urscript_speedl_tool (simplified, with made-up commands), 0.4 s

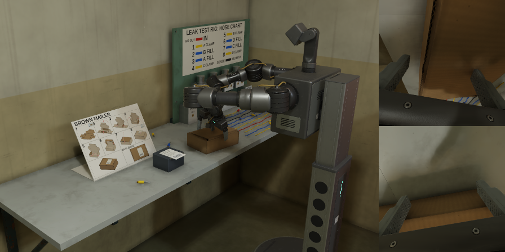R 107 848 2314, -12 98 15, 75 -1 66, 106. L 174 831 2162, 14 90 41, -64 -23 73, 98. Base. Camera 1721, 0 34 94, 100 -1 0

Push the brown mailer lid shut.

right: speedl(in_tool([0.000, 0.000, 0.000, 0.00, 0.00, 0.00]), a=5)
right: rq_move(10)
left: speedl(in_tool([0.008, -0.008, 0.020, 0.00, 0.00, 0.00]), a=5)
left: rq_move(28)
set_base([0.000, 0.000, 0.000])
